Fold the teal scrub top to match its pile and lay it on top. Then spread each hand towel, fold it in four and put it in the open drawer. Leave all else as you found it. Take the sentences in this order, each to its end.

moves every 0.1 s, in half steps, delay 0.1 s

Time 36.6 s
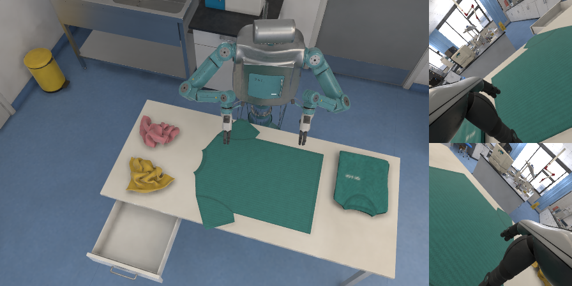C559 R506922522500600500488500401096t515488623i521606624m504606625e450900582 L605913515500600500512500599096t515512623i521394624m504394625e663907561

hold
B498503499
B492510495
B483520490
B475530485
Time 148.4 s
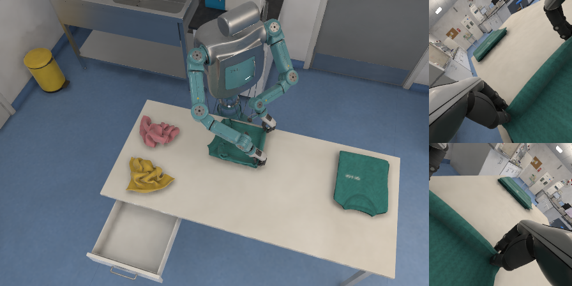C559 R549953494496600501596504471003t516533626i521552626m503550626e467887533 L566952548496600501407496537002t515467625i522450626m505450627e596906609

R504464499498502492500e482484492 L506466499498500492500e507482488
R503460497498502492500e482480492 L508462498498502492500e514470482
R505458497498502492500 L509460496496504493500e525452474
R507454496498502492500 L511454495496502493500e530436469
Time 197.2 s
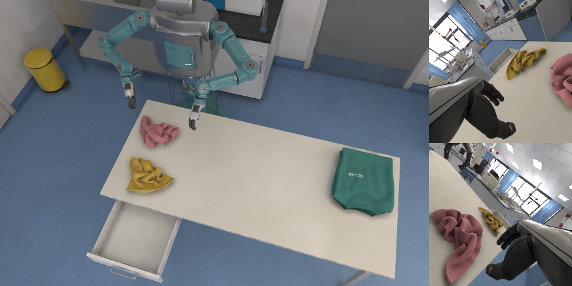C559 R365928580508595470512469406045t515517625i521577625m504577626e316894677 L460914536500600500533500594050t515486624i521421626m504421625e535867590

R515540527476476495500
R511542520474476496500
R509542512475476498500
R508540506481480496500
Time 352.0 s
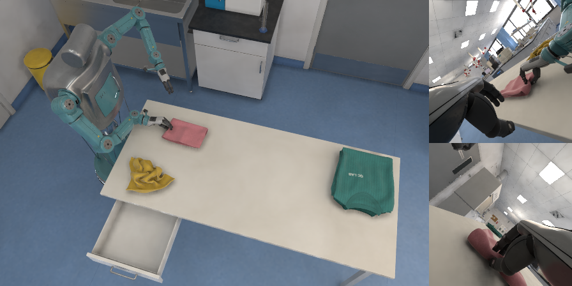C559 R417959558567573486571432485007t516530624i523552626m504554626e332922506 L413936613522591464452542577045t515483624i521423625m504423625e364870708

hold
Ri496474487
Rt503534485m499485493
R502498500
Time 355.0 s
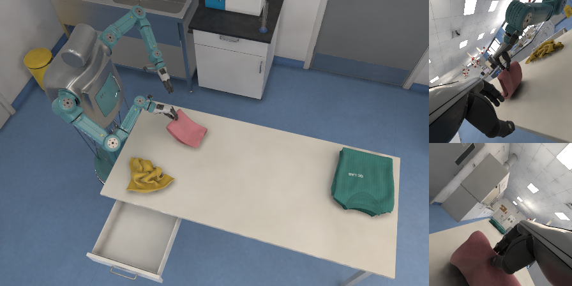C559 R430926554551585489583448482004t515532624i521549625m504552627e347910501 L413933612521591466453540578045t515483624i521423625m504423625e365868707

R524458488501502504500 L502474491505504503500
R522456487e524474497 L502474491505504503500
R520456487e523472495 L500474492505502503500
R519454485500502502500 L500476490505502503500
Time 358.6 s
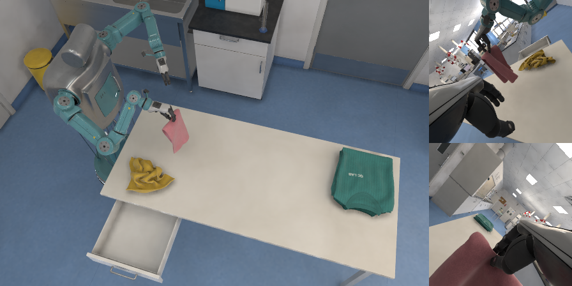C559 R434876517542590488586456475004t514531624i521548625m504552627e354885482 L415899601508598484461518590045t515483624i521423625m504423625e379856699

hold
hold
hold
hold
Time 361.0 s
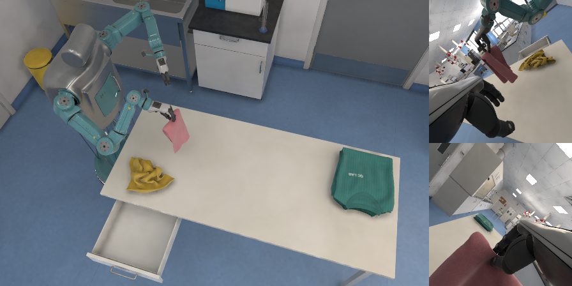C559 R434876517542590488586456475004t514531624i521548625m504552627e354885482 L415899601508598484461518590045t515483624i521423625m504423625e379856699

hold
hold
hold
hold
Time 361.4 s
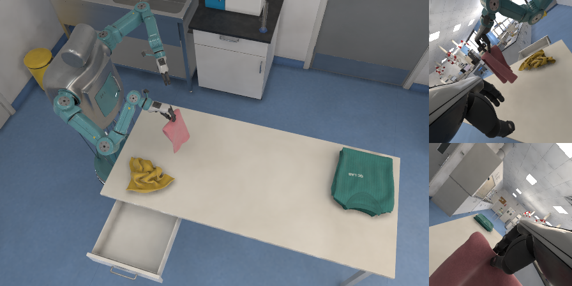C559 R434876517542590488586456475004t514531624i521548625m504552627e354885482 L415899601508598484461518590045t515483624i521423625m504423625e379856699

B500499500
B499494500
R500500500 B499485500
B500476500
B500468500
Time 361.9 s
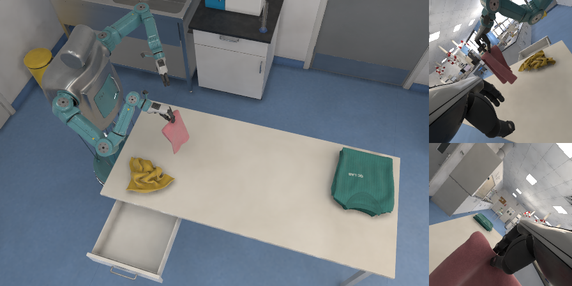C559 R432876512542590488586456475004t514531624i521548625m504552627e352885476 L413899596508598484461518590045t515483624i521423625m504423625e377856694

B500460500
B499453500
B499447500
B499442500
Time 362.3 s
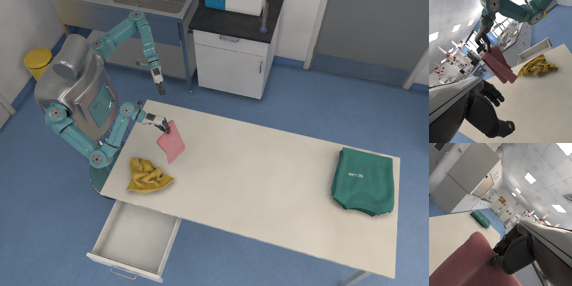C559 R426876493542590488586456475004t514531624i521548625m504552627e346885457 L407899577507598484461518590045t515483624i521423625m504423625e371856675

B499438500
B499435499
B499432499
B499431500
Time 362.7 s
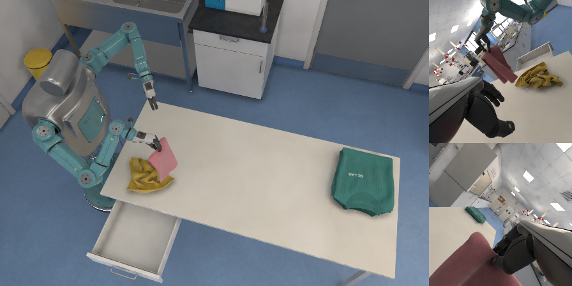C559 R418876465542590488586456475004t514531624i521548625m504552627e337885430 L398899549507598484461518590045t515483624i521423625m504423625e363856647

B499431500
B499432500
B500434500
B500437500
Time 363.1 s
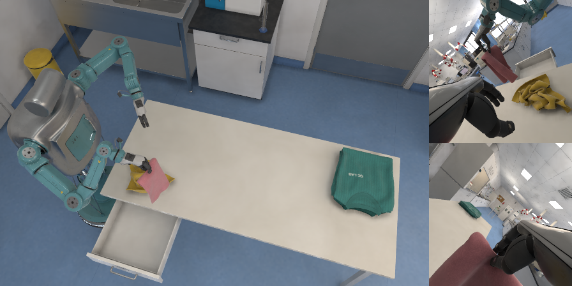C559 R408876436542590488586456475004t514531624i521548625m504552627e328885401 L389899520508598484461518590045t515483624i521423625m504423625e354856619

B499441500
B499447500
B499453500
B499460500
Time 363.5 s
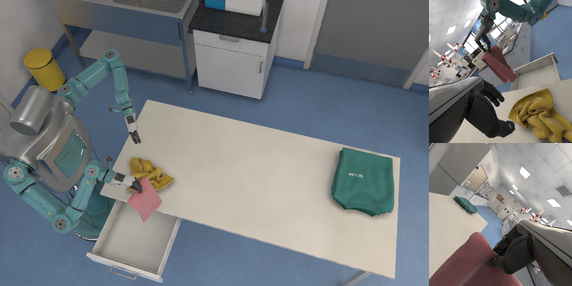C559 R402876416542590488586456475004t514531624i521548625m504552627e322885383 L382899500508598484461518590045t515483624i521423625m504423625e348856601

L502502501500500502500 B500467500
B500475499
B500483499
B500492500
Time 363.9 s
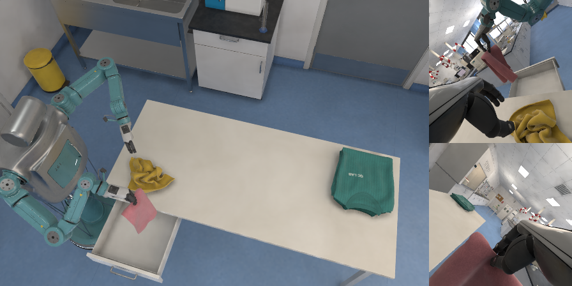C559 R398877402542590488586456475004t514531624i521548625m504552627e317885367 L378899486507599484461517590045t515483624i521423625m504423625e344856584

hold
hold
hold
hold
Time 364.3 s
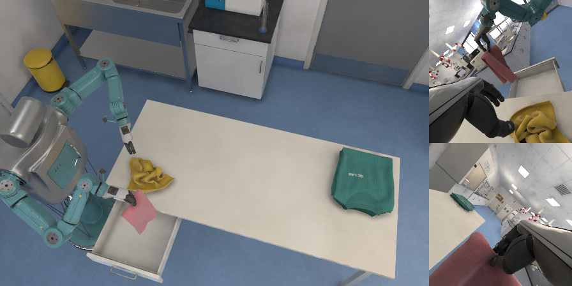C559 R398876402542590488586456475004t514531624i521548625m504552627e317885367 L379899486507599484461517590045t515483624i521423625m504423625e343856584

hold
hold
hold
hold
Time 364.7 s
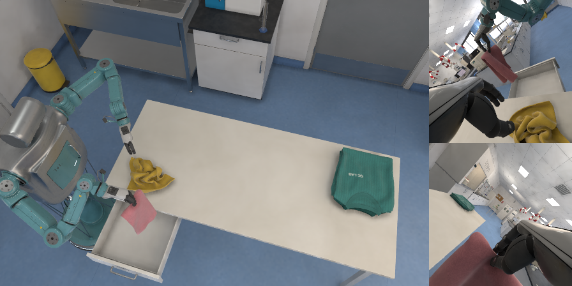C559 R398876402542590488586456475004t514531624i521548625m504552627e317885367 L378899486507599484461517590045t515483624i521423625m504423625e343856584

hold
hold
hold
hold
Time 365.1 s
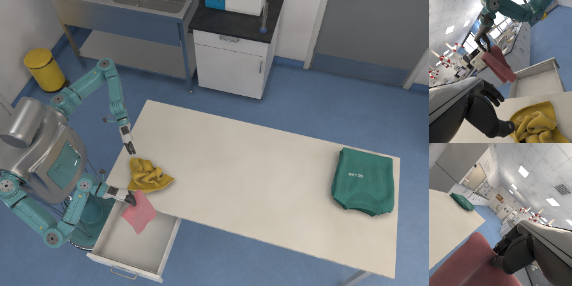C559 R398876402542590488586456475004t514531624i521548625m504552627e317885367 L378899486507599484461517590045t515483624i521423625m504423625e343856584

hold
hold
hold
hold
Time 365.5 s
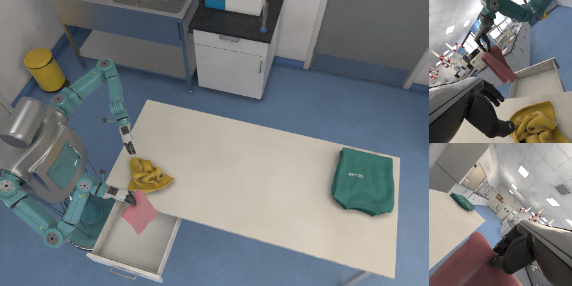C559 R398876402542590488586456475004t514531624i521548625m504552627e317885367 L378899486507599484461517590045t515483624i521423625m504423625e343856584

hold
hold
hold
hold
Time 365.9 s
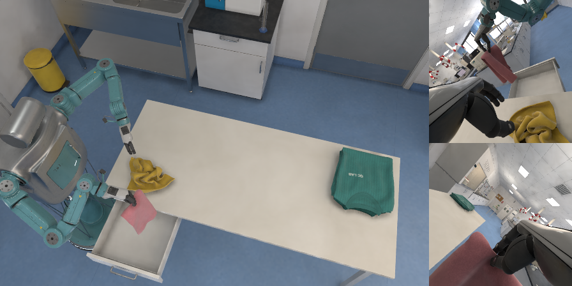C559 R398876402542590488586456475004t514531624i521548625m504552627e317885367 L378899486507599484461517590045t515483624i521423625m504423625e343856584

hold
hold
hold
hold
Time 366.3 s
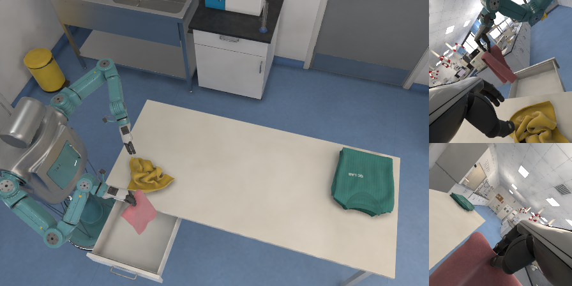C559 R398876402542590488586456475004t514531624i521548625m504552627e317885367 L378899486507599484461517590045t515483624i521423625m504423625e343856584

hold
hold
hold
hold
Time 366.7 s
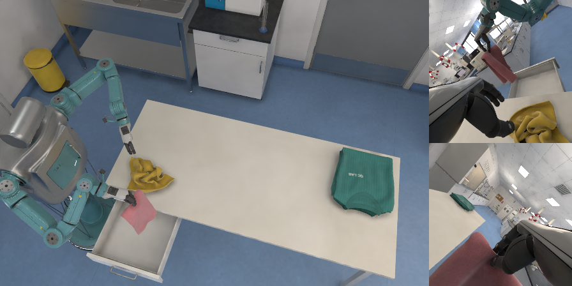C559 R398876402542590488586456475004t514531624i521548625m504552627e317885367 L378899486507599484461517590045t515483624i521423625m504423625e343856584

hold
hold
hold
hold
hold
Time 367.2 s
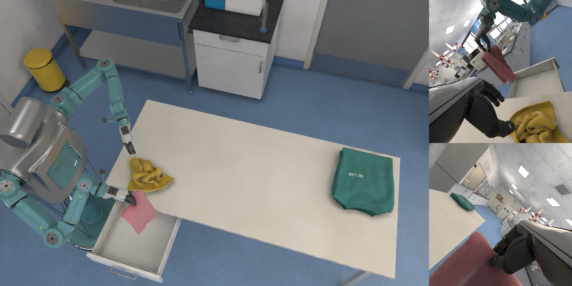C559 R398876402542590488586456475004t514531624i521548625m504552627e317885367 L378899486507599484461517590045t515483624i521423625m504423625e343856584

R517504484499500496500
R536510467499500494500
R542516458498500492500
R540516458498500492500
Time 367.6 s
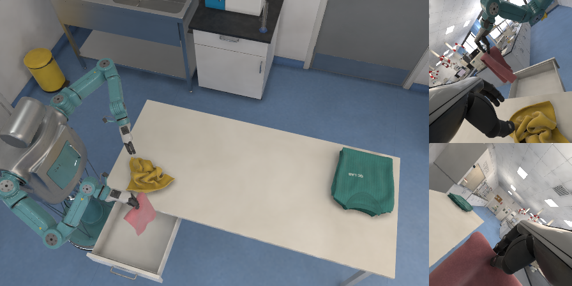C559 R404878397545588487585453475004t514531624i521548625m504552627e316886366 L378899486507599484461517590045t515483624i521423625m504423625e343856584

R538516460498500492500
R539514462498500490500
R539516464498500490500
R537518465498500492500
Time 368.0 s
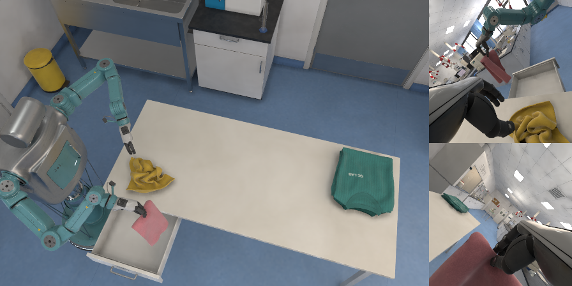C559 R412881389550585486582448476004t514532624i521549625m504552627e314887364 L378899486507599484461517590045t515483624i521423625m504423625e343856584

R535518465498500492500
R534518468496500491500
R534520470496500491500
R533520472498500492500e498502500
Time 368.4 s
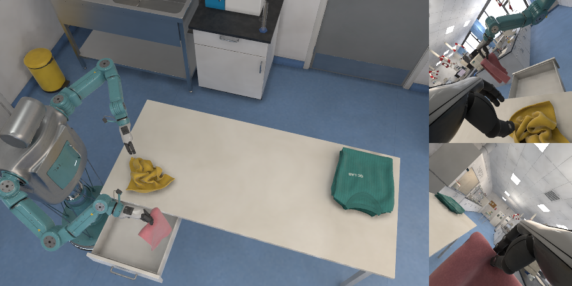C559 R420885382555582484579443477004t514532624i521549625m504552627e313889365 L378899486507599484461517590045t515483624i521423625m504423625e343856584

R531520472498500492500e498502500
R531520472498500490500e500504502
R531524474498500492500
R531524476499500494500
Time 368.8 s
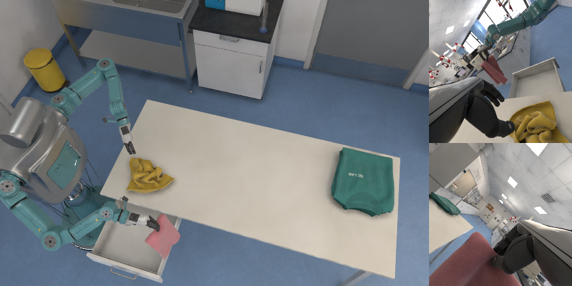C559 R426889376559579483576439478003t514532624i521549625m504552627e313889365 L378899486507599484461517590045t515483624i521423625m504423625e343856584

R531524476499500494500
R531524474498500492500
R531526474499500494500
R531528476499500494500
